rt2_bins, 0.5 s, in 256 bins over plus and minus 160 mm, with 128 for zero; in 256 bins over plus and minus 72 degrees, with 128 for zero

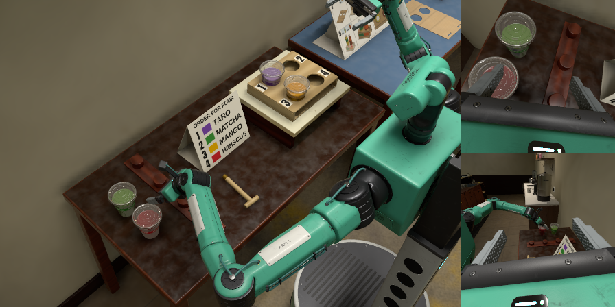R 464 -187 571, 12 99 -7, 98 -11 18, 110. L 615 494 165, 70 12 -71, 17 -99 0, 110. Base. Camera -230 1053 1526, 44 -46 -77, -72 -69 0

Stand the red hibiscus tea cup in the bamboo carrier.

0 128 128 128 128 128 128 0 120 190 113 128 127 132 0 128 128 128
